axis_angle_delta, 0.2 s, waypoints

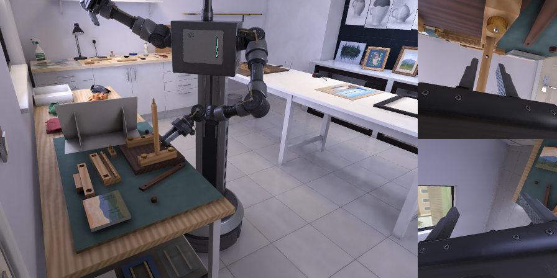R 550 -283 721, 60 62 -50, -1 -63 -78, 110. L 449 -95 146, 62 -61 -50, 70 71 0, 34. Base. Camera 1577 409 736, -87 -22 -43, -25 97 1

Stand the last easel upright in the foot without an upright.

right position: 0.0 0.0 0.0
left position: 0.0 0.0 0.0; rotation: -0.99 0.11 0.07 0.1
base: 0.0 0.0 0.0
